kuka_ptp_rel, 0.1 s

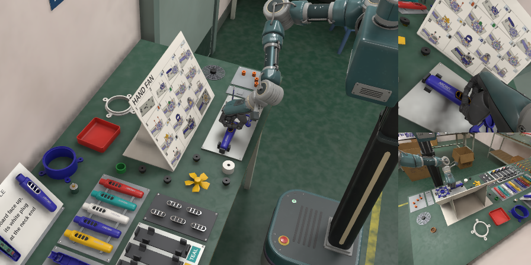R joints 72 13 -115 108 25 -82 114, 429 80 784, 2 1 -100, 100 -1 2, 0, tips 17 40 104, 20 50 105, 7 44 71, -10 40 63, -21 39 57. Torso joints 709. Base. Camera 196 1239 1963, 20 -67 -72, -94 -34 5

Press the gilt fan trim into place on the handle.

PTP_REL {A1 -0.10, A2 -0.11, A3 0.01, A4 -0.24, A5 -0.02, A6 0.07, A7 -0.05}
GRIP(0.5)
SET_middle({middle_x 0.0, middle_y 0.0, middle_z -1.4})
SET_ring({ring_x 0.0, ring_y 0.5, ring_z -1.3})
SET_little({little_x 0.1, little_y 0.7, little_z -1.8})
